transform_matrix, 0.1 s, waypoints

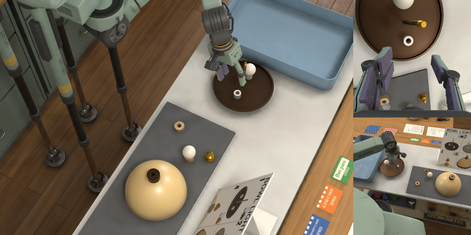R 643 54 955, 25 2 -97, 96 -16 24, 62. Camera 1048 -917 2452, -28 44 -86, 87 49 -4
matrix: 0.148 0.957 0.250 0.643 0.988 -0.157 0.016 0.054 0.054 0.244 -0.968 0.955; gripper: 0.062

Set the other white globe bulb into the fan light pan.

matrix: -0.192 0.925 0.328 0.628 0.978 0.209 -0.016 -0.023 -0.083 0.318 -0.945 0.955
